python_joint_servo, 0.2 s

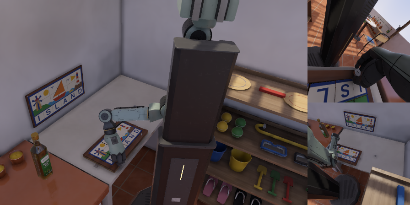R joints -89 4 77 32 -99 -120, -10 327 46, 0 1 -100, -88 -47 0, 27, tips 19 33 149, 30 79 150, 8 79 149, -14 48 80. Torso joints 835. Base. Camera -954 224 1145, 81 -6 -59, -1 -100 8
arm.servo_j([-1.547, 0.078, 1.336, 0.560, -1.733, -2.087])
arm.gripper.move(0.027)
arm.move_thumb(0.019, 0.033, 0.149)
arm.move_index(0.030, 0.079, 0.150)
arm.move_middle(0.008, 0.079, 0.149)
arm.move_ring(-0.014, 0.048, 0.080)
torso.move(0.835)
base.move(0.000, 0.000, 0.000)

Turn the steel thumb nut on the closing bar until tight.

arm.servo_j([-1.620, 0.166, 1.221, 0.459, -1.854, -2.338])
arm.gripper.move(0.021)
arm.move_thumb(0.019, 0.038, 0.149)
arm.move_index(0.030, 0.075, 0.150)
arm.move_middle(0.008, 0.075, 0.149)
arm.move_ring(-0.014, 0.048, 0.079)
